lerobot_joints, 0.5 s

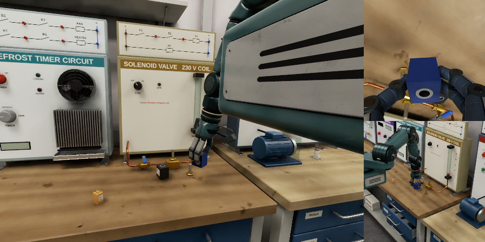R joints 58 -83 70 90 17 8 -116, 487 57 101, 18 13 -97, -57 82 0, 26, tips 0 -21 122, 10 20 123, -10 20 123. Torso joints 823. Camera -13 267 313, 94 -28 -18, -28 -96 3
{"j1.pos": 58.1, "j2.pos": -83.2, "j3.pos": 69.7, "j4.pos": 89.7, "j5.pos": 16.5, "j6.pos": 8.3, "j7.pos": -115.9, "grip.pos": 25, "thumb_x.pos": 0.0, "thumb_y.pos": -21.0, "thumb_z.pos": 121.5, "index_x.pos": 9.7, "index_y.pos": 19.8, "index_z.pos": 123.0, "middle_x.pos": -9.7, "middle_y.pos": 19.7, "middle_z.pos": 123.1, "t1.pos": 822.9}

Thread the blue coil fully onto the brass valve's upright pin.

{"j1.pos": 30.3, "j2.pos": -51.7, "j3.pos": 71.2, "j4.pos": 72.9, "j5.pos": -1.1, "j6.pos": 23.2, "j7.pos": -88.1, "grip.pos": 11, "thumb_x.pos": 0.0, "thumb_y.pos": 3.3, "thumb_z.pos": 110.8, "index_x.pos": 9.7, "index_y.pos": 0.7, "index_z.pos": 116.1, "middle_x.pos": -9.7, "middle_y.pos": 0.7, "middle_z.pos": 116.2, "t1.pos": 823.0}
